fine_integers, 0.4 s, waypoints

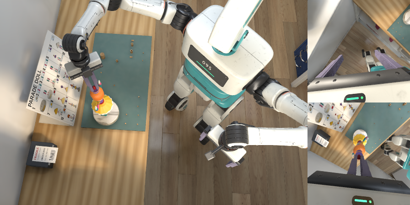R 528 -272 386, 7 22 -97, -96 28 -1, 13. L 356 258 403, 0 0 -100, 0 -100 0, 128. Base. Camera 663 206 1436, -24 -23 -94, -73 69 2
52790,-27216,38559,-17661,23586,1964,1252,35628,25834,40346,31415,-6,17,12800,0,0,0

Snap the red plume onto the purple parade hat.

52799,-27499,38959,-17627,23742,2027,0,35692,25783,40316,31418,-5,1,12800,-7,2,0
